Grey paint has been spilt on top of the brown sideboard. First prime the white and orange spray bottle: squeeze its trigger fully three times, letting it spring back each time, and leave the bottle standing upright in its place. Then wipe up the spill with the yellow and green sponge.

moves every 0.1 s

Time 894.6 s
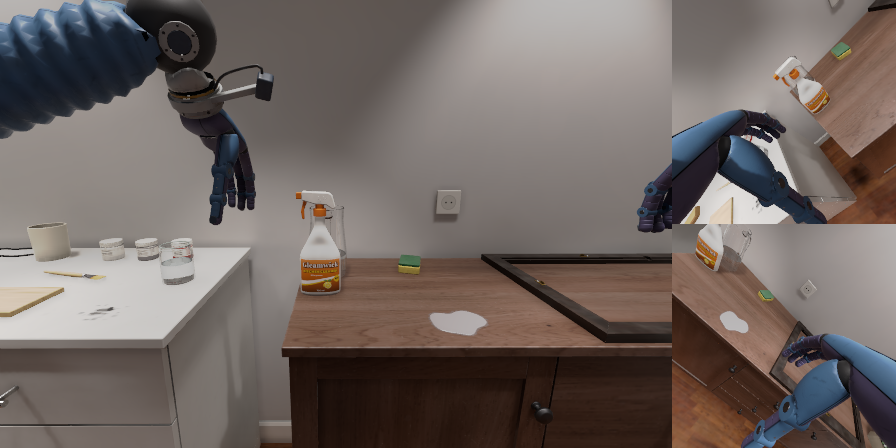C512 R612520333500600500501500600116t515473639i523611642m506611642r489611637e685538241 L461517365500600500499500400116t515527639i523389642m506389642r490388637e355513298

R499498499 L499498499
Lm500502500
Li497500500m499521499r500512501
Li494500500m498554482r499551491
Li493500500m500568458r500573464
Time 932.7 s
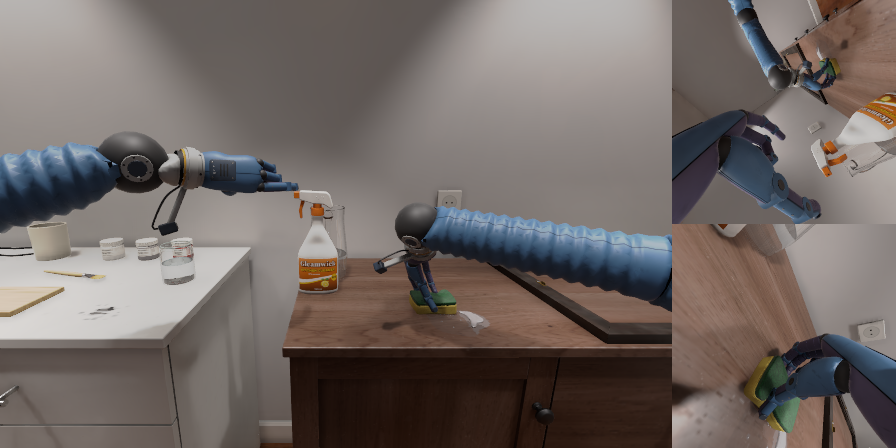C512 R556579411536593500501500600048t513508644i523572642m506571643r489567638e636537312 L467512402526520594403506525067t515516641i515402642m506466581r491468570e338532287

R493500494
R495501491
R497500488499500500500
R499500486
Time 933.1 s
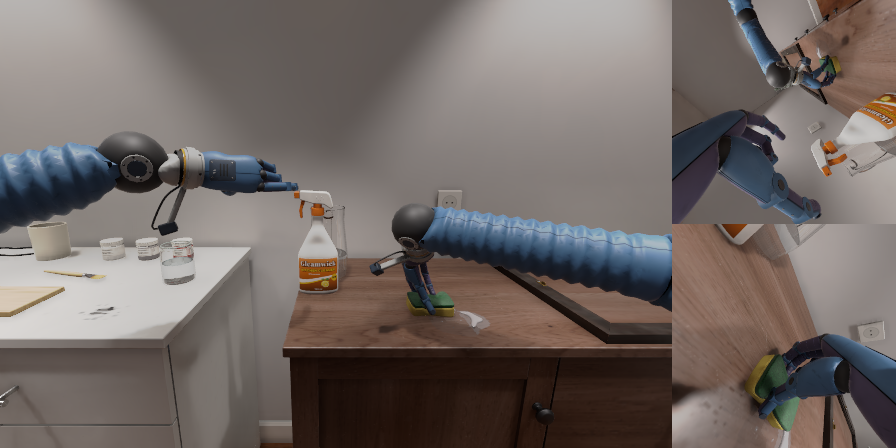C512 R554579408536593499501501600048t514509644i523573642m506571643r489567638e636537312 L467512402526520595403506525067t515516641i515402642m506466581r491468570e338532287

R500500485499500501500r500499500
R501501484499500501500
R501501484499500500500
R501500484498500500500
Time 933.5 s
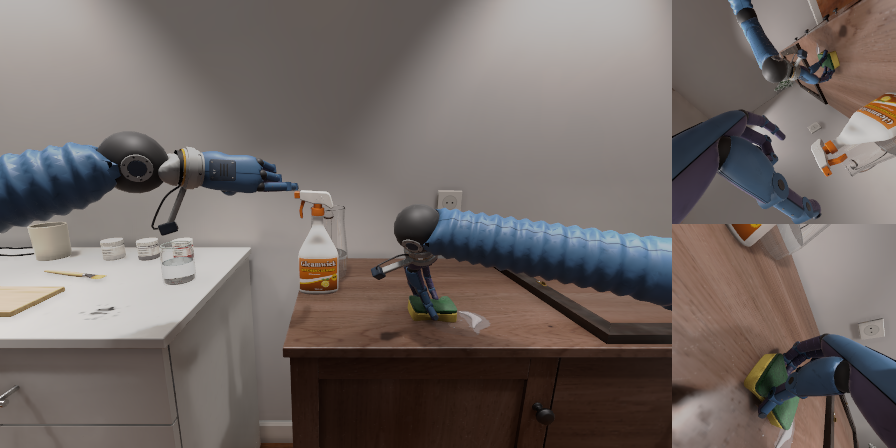C512 R554579402536593498500502600048t514509644i523573642m506571643r489568638e638537310 L467512402526520594403506525067t515516641i515402642m506466581r491468570e338532287

R501500485r500498499e503500498
R501501485e502498498
R501501484499500500500e503501498
R501500484498500500500r500499500 Le501501502
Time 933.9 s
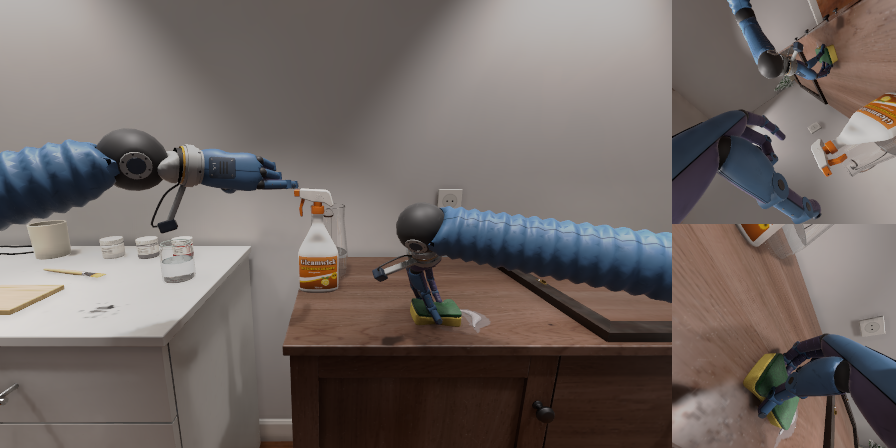C512 R554579396536593497500503600048t514509644i523573642m506571643r489568638e640535308 L467512402526520594403506525067t515516641i515402642m506466581r491468570e338532287

R501500484
R501500484
R501502484498500500500
R501501486499500500500
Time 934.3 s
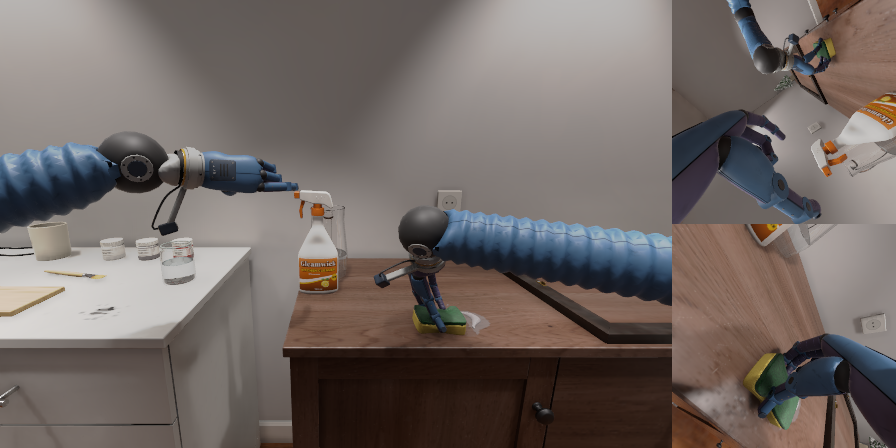C512 R554579390536593495500505600048t515509644i523573643m506571643r489569638e642535307 L467512402526520595403506525067t515516641i515402642m506466581r491468570e338532287

R501500487
R501501488502500500500
R501501490503500500500
R501501493
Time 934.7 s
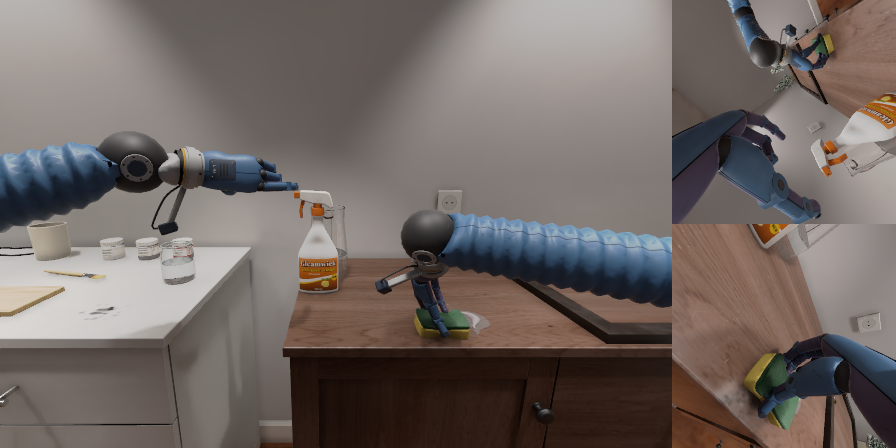C512 R554579387536593498500502600048t515509644i523573643m506571643r489569638e644536305 L467512402526520595403506525067t515516641i515402642m506466581r491468570e338532287

hold
hold
hold
R501496497501500500500
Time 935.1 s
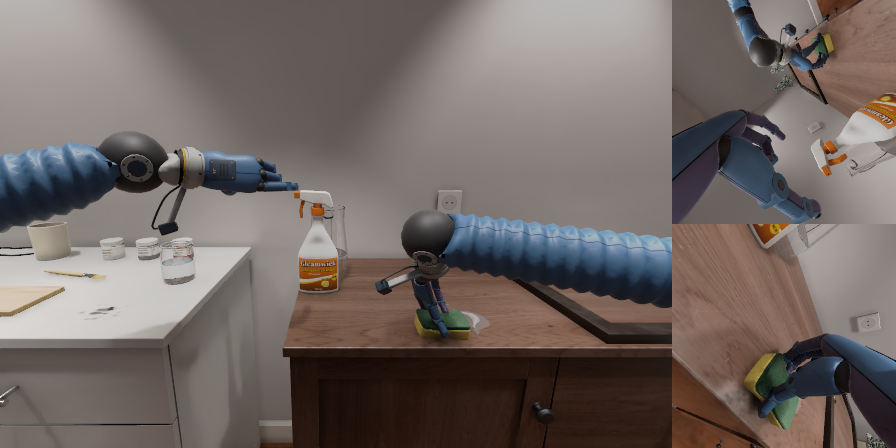C512 R554579386536593498500502600048t515509644i523573643m506571643r489569638e645536305 L467512402526520595403506525067t515516641i515402642m506466581r491468570e338532287

R502491495502500500500
R507488495503500501500
R514487496504500501500
R528490495506501500500e520501482
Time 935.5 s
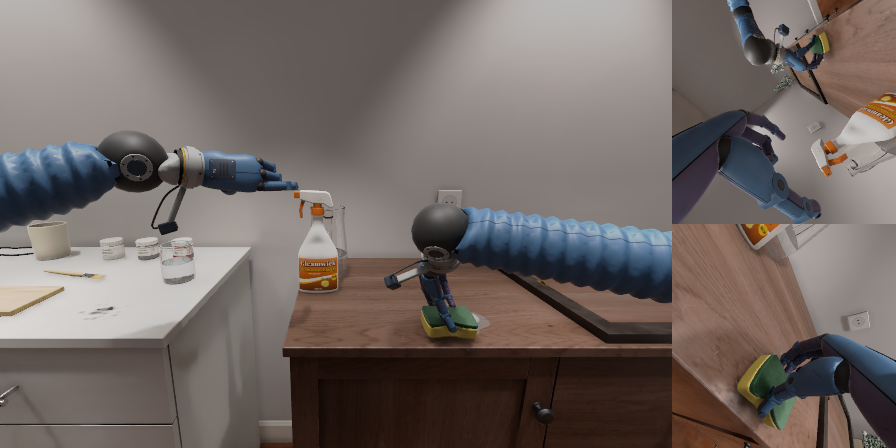C512 R558575385536593503500496600048t515509644i524573643m506571643r489569638e648535302 L467512402526520595403506525067t515516641i515402642m506466581r491468570e338532287

R539496494507501500500e530507474
R541500493508500500500e531512472
R537502494508500500500e528512473
R525506496505500500500 L501499499
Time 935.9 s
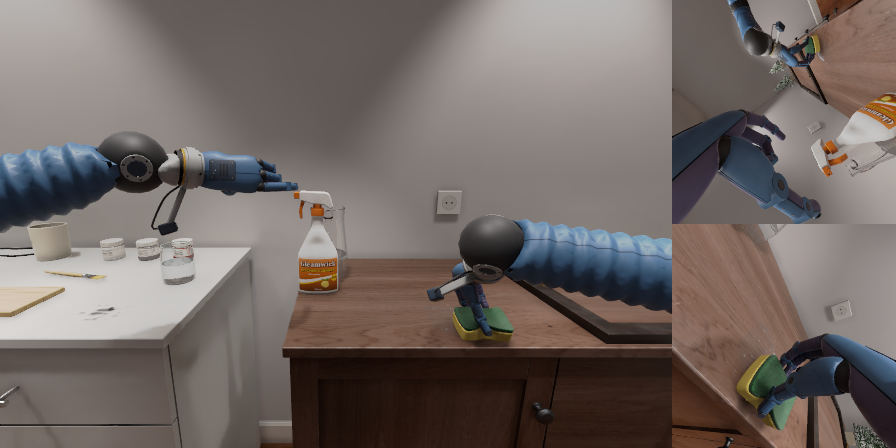C512 R573575384536592513501486599048t515509644i524573643m506571643r489569638e660538290 L467512402526520595403506525067t515516641i515402642m506466581r491468570e338532287

R512508499
R503507503
R500506506
R500504510 L500499499
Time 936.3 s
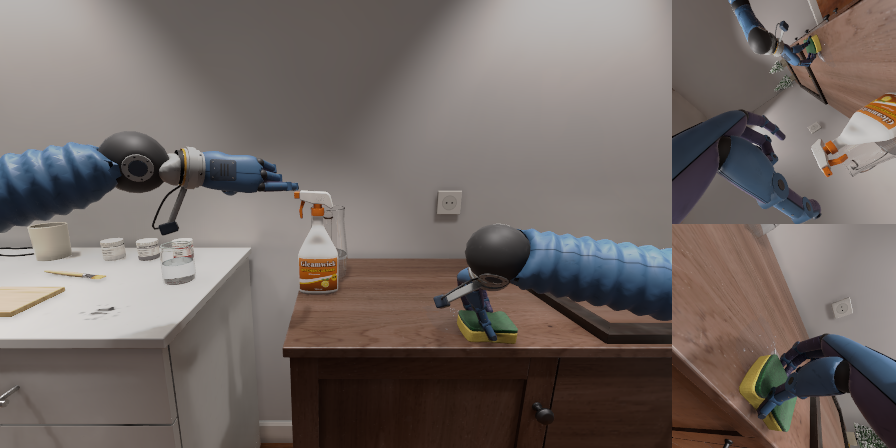C512 R576578385536592514501485599049t514508644i524572643m506571643r489569638e662540288 L467512402526520594403506525067t515516641i515402642m506466581r491468570e338532287

R500502514
R500501515
R500501515
R501500515501500500500e494499507
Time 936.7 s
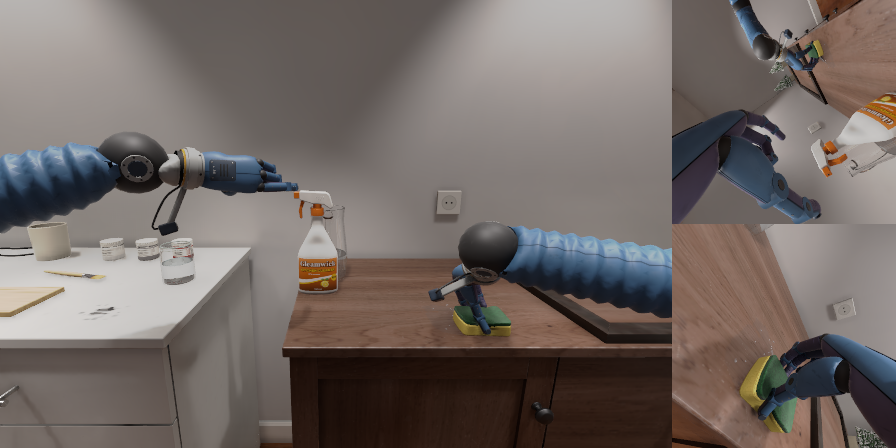C512 R576579392536592513501485599049t513508644i523572643m506571643r489569638e660541291 L467512402526520595403506525067t515516641i515402642m506466581r491468570e338532287

R500500515 L501498499
R500500515
R500500515
R501500515
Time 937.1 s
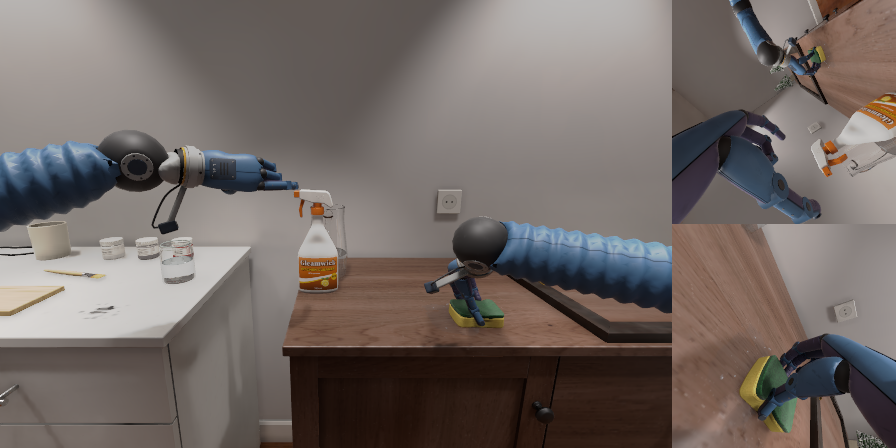C512 R576578398536592514501485599049t513508644i523572643m506571643r489569638e658540294 L467512402526520595403506525067t515516641i515402642m506466581r491468570e338532287

R500500514
R500498513500500500500
R500496512499500500500
R500493512496500500500
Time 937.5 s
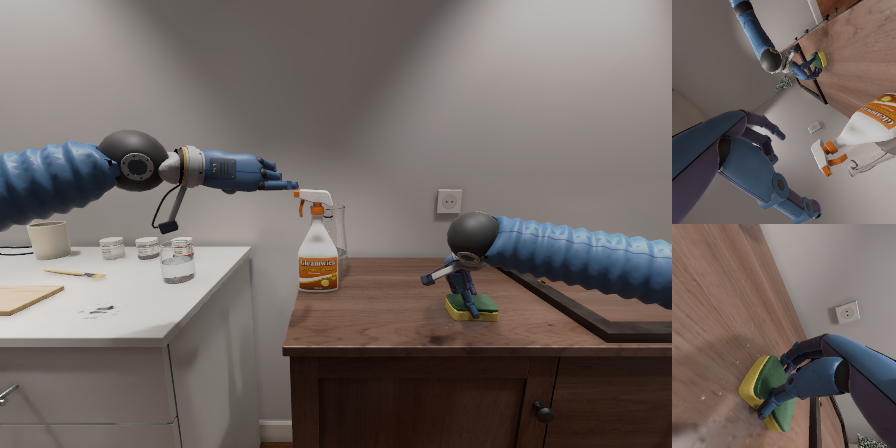C512 R576577403536592513501486599049t514508644i523572643m506571643r489569638e655540296 L467512402526520595403506525067t515516641i515402642m506466581r491468570e338532287

R500490513494500500500
R499492518493500500500e483494515
R500497522492500500500e479494518 L500498498
R500504517494500500500
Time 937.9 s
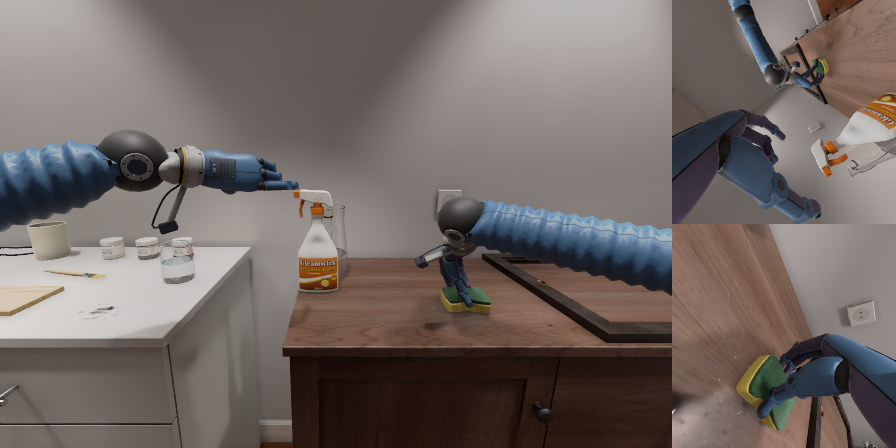C512 R576576411536593501501499600048t515509644i524572643m506571643r489569638e649537302 L467512402526520595403506525067t515516641i515402642m506466581r491468570e338532287

R500509508
R500509501
R501505499
R501503498
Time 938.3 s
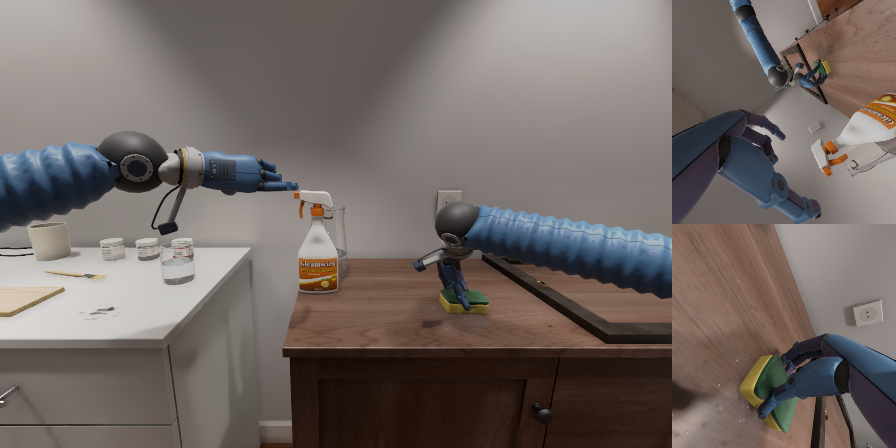C512 R576579413536593500501500600048t514508644i523572642m506571643r489569638e647539304 L467512402526520595403506525067t515516641i515402642m506466581r491468570e338532287

hold
R501502498
R503501497
R505501497
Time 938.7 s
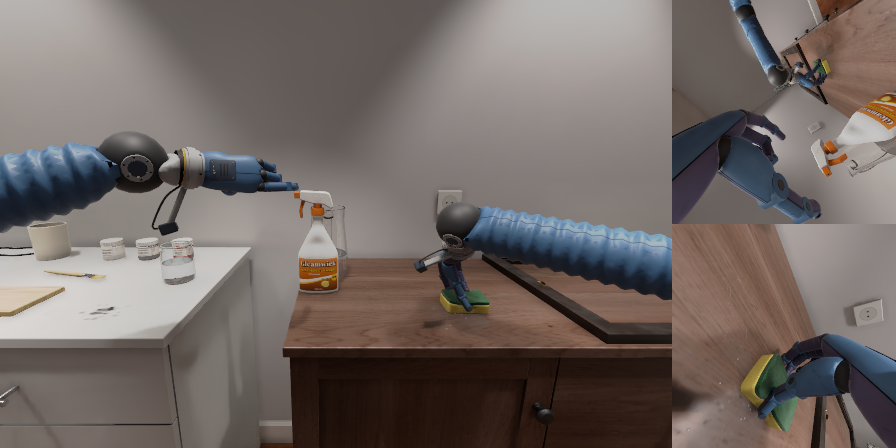C512 R577579412536593500501500600048t514508644i524572642m506571643r489569638e648539303 L467512402526520595403506525067t515516641i515402642m506466581r491468570e338532287

R507501497
R508501496
R509501496 L501498499
R510501496
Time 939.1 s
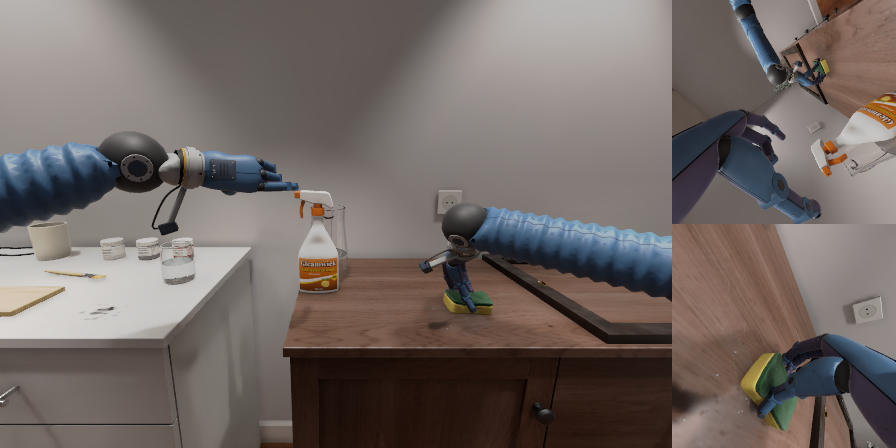C512 R579579411536593500501499600048t515509644i524573642m506571643r489569638e650539302 L467512402526520595403506525067t515516641i515402642m506466581r491468570e338532287

R509501495
R507501492499500500500
R505501488
R503501486499500500500
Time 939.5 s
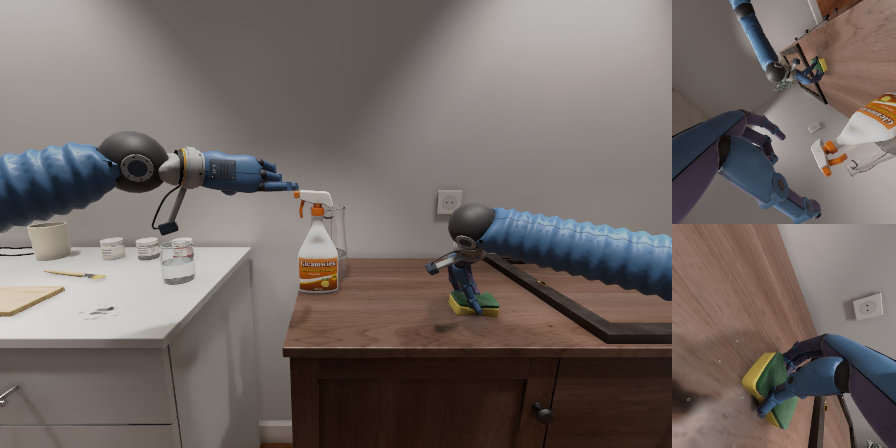C512 R581579408536593499501500600048t515509644i524573643m506571643r489569638e652540299 L467512402526520594403506525067t515516641i515402642m506466581r491468570e338532287

R501500485499500500500e504499496
R501500484499500500500
R501501484499500500500
R501501484498500500500
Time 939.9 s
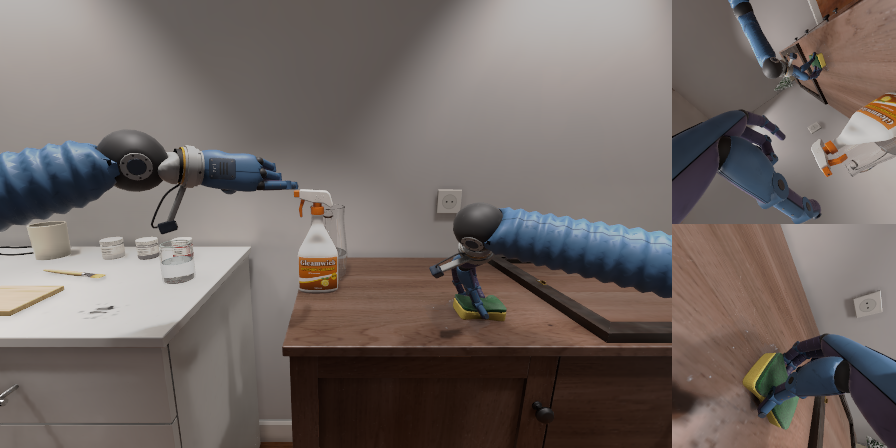C512 R581579402536593498501502600048t515510644i523573643m506571643r489569638e654539297 L467512402526520595403506525067t515516641i515402642m506466581r491468570e338532287

R501501484
R501500485
R501500485498500500500
R501501484
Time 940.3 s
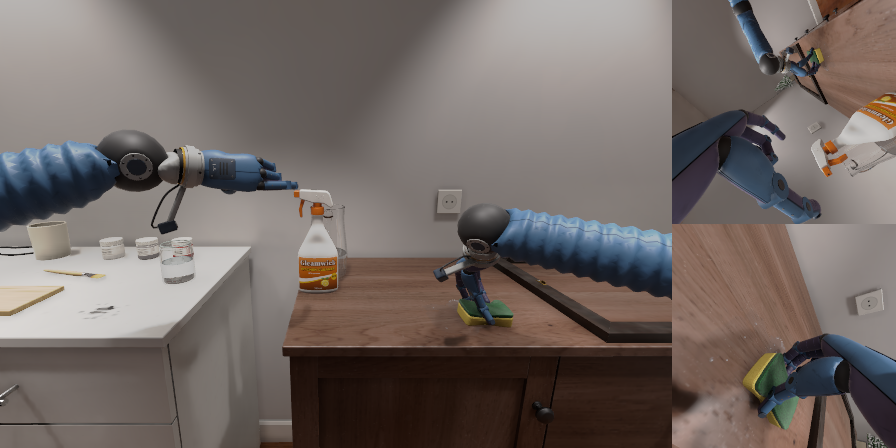C512 R581579396536593496501504600048t515510644i523573643m506571643r489569638e657539294 L467512402526520595403506525067t515516641i515402642m506466581r491468570e338532287

R500501484
R500500484499500500500
R501500485498500500500e504500496
R501501485e503498496
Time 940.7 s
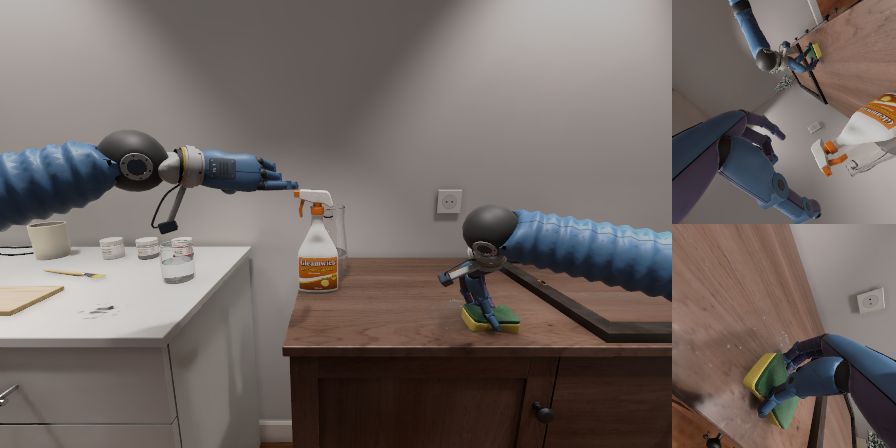C512 R581579390536593495500505600048t515510644i523573643m506571643r489569638e659539292 L467512402526520595403506525067t515516641i515402642m506466581r491468570e338532287

R501500486500501500500
R500501488502501500500
R500501490504500500500
R500496493
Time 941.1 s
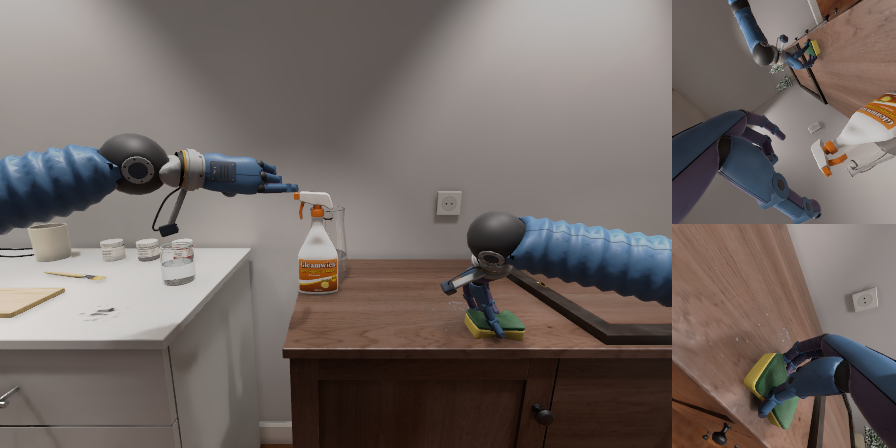C512 R581579387536593499501501600048t514510644i523573643m506571643r489569638e661539290 L467513402526520594403506525067t515516641i515402642m506466581r491468570e338532287

R500491495502500500500
R499486502502498500500
R496482512501496500500
R490482528500492501500
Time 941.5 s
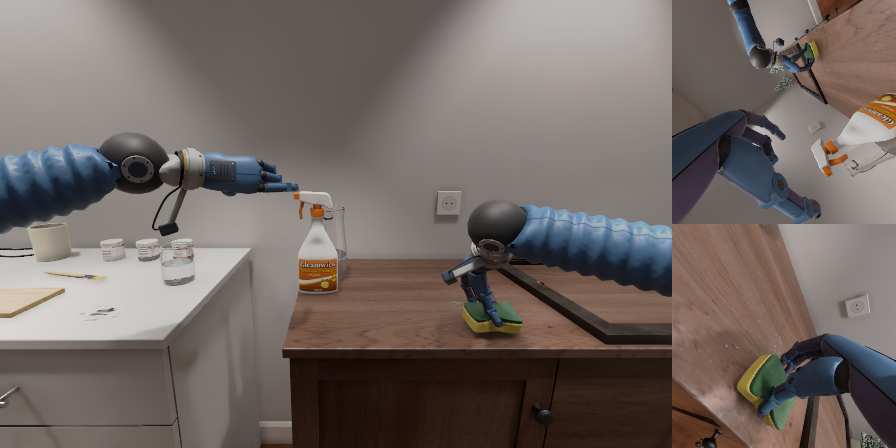C512 R580573391536593502496500600048t515509644i524573643m506571643r489569638e660538290 L467512402526520595403506525067t515516641i515402642m506466581r491468570e338532287

R486485540500489500500e479497523
R484487547500487500500e476497526
R483485548501486500500e474497526
R483486548501486500500e473498525
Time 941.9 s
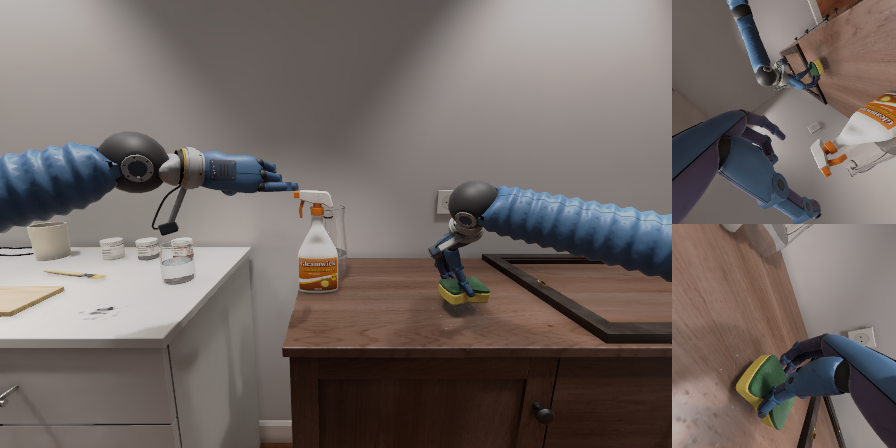C512 R573568411535593508477501597048t515509644i524573643m506571643r489568638e651536299 L467512402526520594403506525067t515516641i515402642m506466581r491468570e338532287

R484484548501487500500e471498525
R484485548501487501500e469501526
R485486546501487501500e468504526
R488489539501489500500e471503522
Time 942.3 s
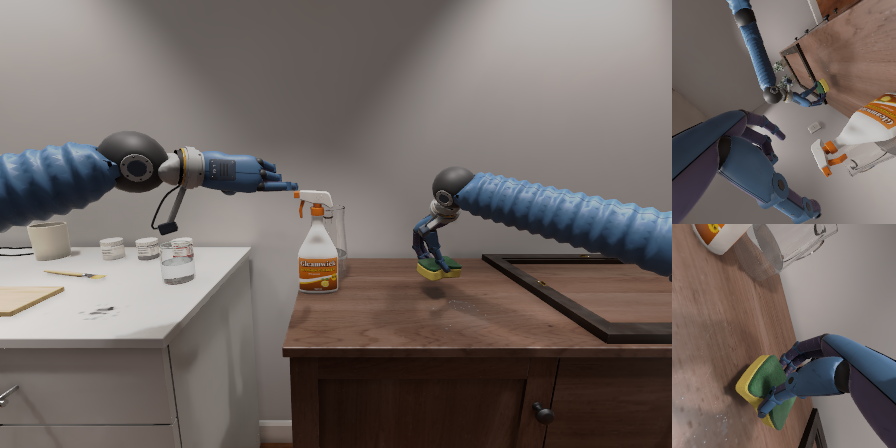C512 R566563432533594514459501591048t515509644i524573643m506571643r489568638e639535310 L467512402526520595403506525067t515516641i515402642m506466581r491468570e338532286

R491491528502492500500
R495494514502495500500
R499496503501498500500
hold
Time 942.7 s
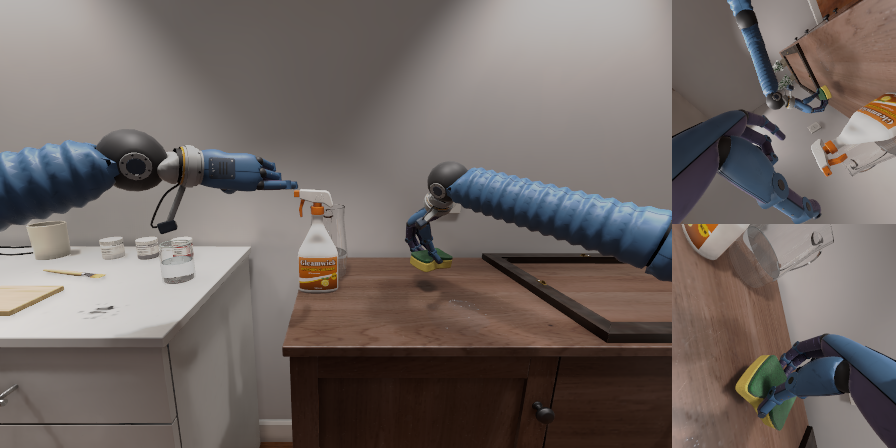C512 R564561438532593517454500589048t515509644i524573643m506571643r489568638e633534313 L467512402526520595403506525067t515516641i515402642m506466581r491468570e338532286

hold
hold
hold
R500499500
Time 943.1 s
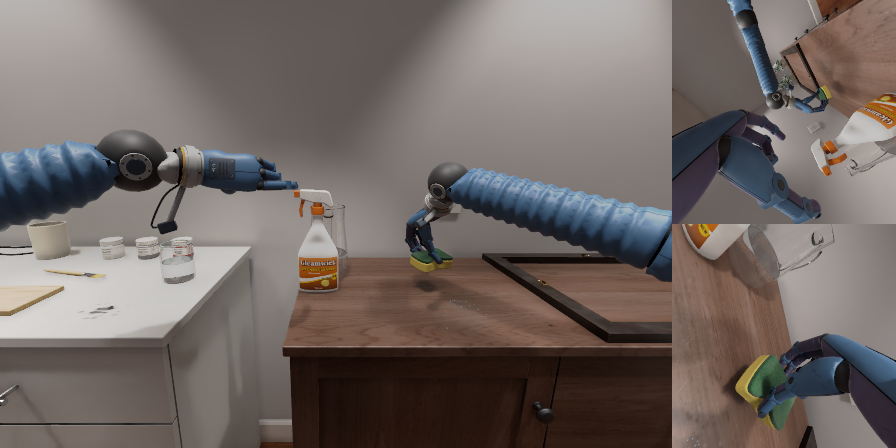C512 R564561438532593517454500589048t515509644i524573643m506571643r489568638e633535313 L467512402526520595403506525067t515516641i515402642m506466581r491468570e338532286

hold
hold
hold
R502502493500504500500
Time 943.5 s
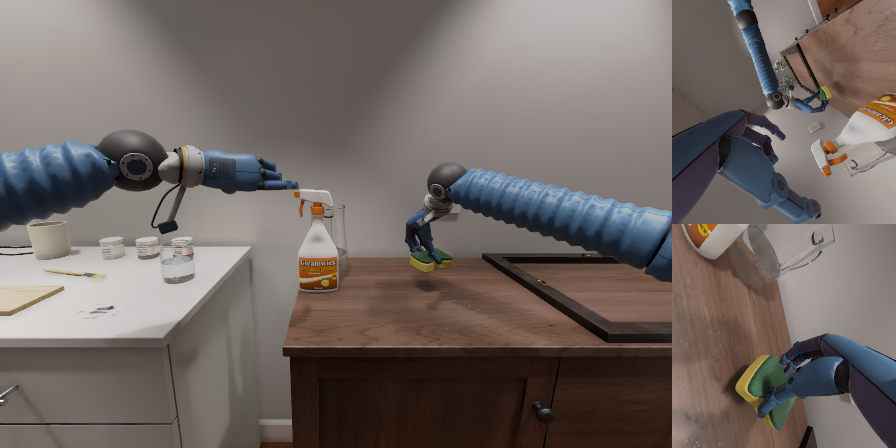C512 R564561438532593517454500589048t515509644i524573643m506571643r489568638e633535313 L467512402526520595403506525067t515516641i515402642m506466581r491468570e338532286

R504506487500508500500
R506509481500513500500
R507512477500517500500
R507513475500518500500e506501496
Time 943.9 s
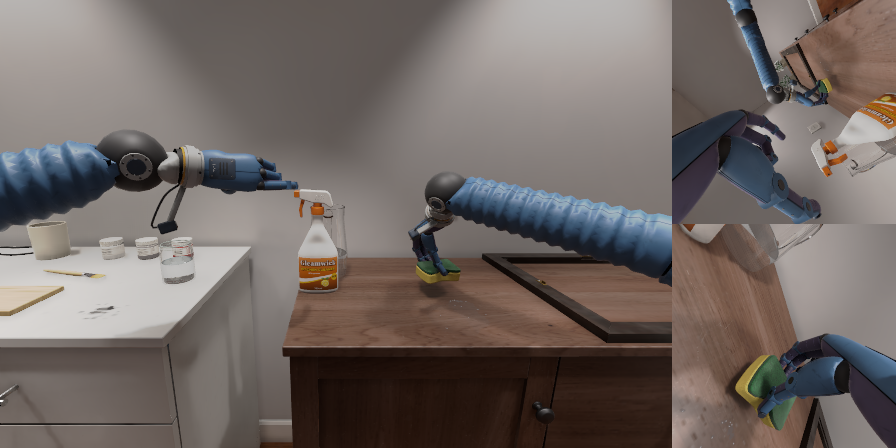C512 R567566430534593511471500596048t515509644i524573643m506571643r489568638e637535311 L467512402526520595403506525067t515516641i515402642m506466581r491468570e338532286

R508514474500518500500e506500496 Le502501503
R508514475500517500500e505503497
R507513478500515500500e503504499
R505514485499510500500e500504501
